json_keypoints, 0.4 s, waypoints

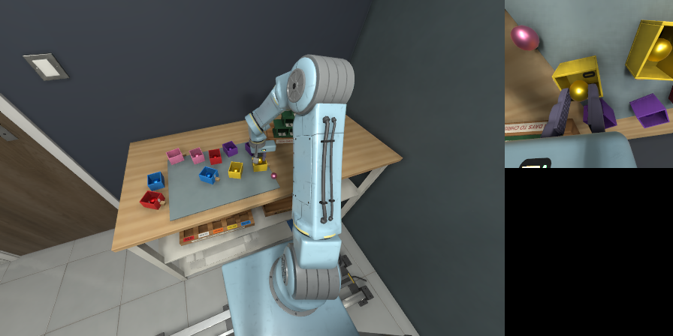R 532 -36 68, 0 0 -100, 18 98 0, 27. Base. Camera 14 160 626, 63 -21 -75, -32 -95 0
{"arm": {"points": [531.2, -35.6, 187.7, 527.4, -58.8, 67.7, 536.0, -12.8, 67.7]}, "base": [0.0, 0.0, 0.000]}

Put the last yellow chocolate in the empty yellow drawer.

{"arm": {"points": [532.6, -35.4, 161.1, 528.1, -56.5, 41.1, 536.0, -14.1, 41.1]}}
